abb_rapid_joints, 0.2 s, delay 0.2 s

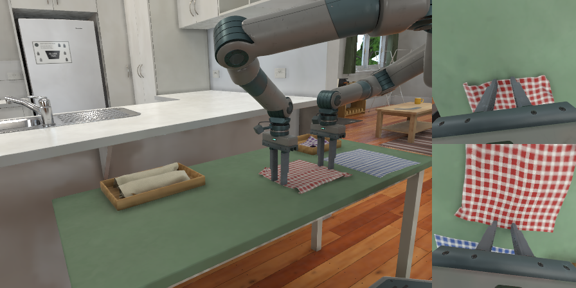R joints 60 10 -95 100 59 -85 3, 457 52 14, 0 0 -100, 100 -1 0, 38. L joints 81 52 -124 116 63 -57 -16, 460 306 13, 0 0 -100, 100 -1 0, 37. Torso joints 738. Base. Camera -260 1013 413, 82 -51 -25, -54 -84 -5
T_ROB_R: MoveAbsJ [60.0,10.4,-95.1,100.1,58.8,-85.4,2.8], vmax, fine, tool0;
T_ROB_R: g_MoveTo 37.9;
T_ROB_L: MoveAbsJ [80.7,51.8,-123.6,115.7,63.2,-57.2,-16.5], vmax, fine, tool0;
T_ROB_L: g_MoveTo 36.8;
Set_torso [738.0];
Set_base [0.0,0.0,0.0];

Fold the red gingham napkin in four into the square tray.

T_ROB_R: MoveAbsJ [59.8,10.4,-95.2,99.5,58.7,-85.1,2.4], vmax, fine, tool0;
T_ROB_R: g_MoveTo 32.0;
T_ROB_L: MoveAbsJ [80.5,51.7,-123.5,115.3,63.3,-56.8,-16.8], vmax, fine, tool0;
T_ROB_L: g_MoveTo 32.8;
Set_base [0.0,0.1,0.0];
